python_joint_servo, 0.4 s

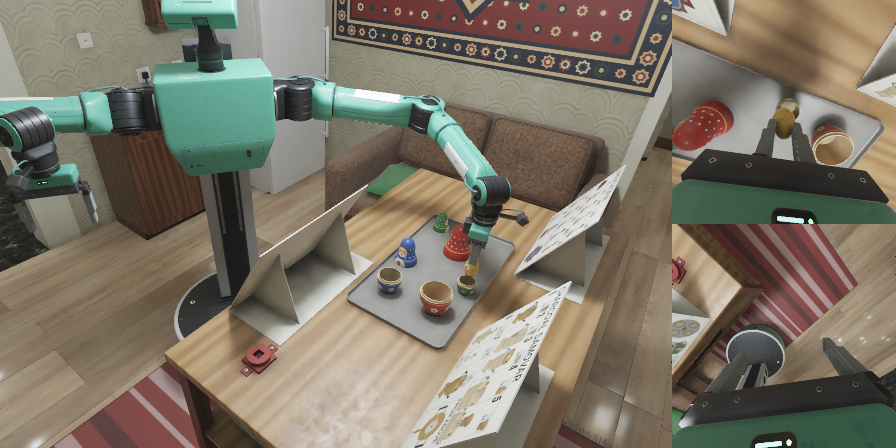R joints 117 71 -103 117 -76 98 -133, 475 -369 334, 0 0 -100, 0 -100 0, 110. L joints 82 66 -93 70 -90 80 -130, 614 605 124, 0 0 -100, 72 -70 0, 23. Torso joints 609. Base. Camera 1390 -51 860, -79 26 -56, 30 95 2
right.servo_j([2.050, 1.237, -1.793, 2.051, -1.327, 1.703, -2.329])
right.gripper.move(0.110)
left.servo_j([1.439, 1.160, -1.619, 1.224, -1.563, 1.395, -2.276])
left.gripper.move(0.023)
torso.move(0.609)
base.move(0.000, 0.000, 0.000)

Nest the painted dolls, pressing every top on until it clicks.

right.servo_j([2.049, 1.237, -1.793, 2.051, -1.327, 1.702, -2.329])
left.servo_j([1.432, 1.144, -1.618, 1.223, -1.565, 1.387, -2.262])
left.gripper.move(0.014)
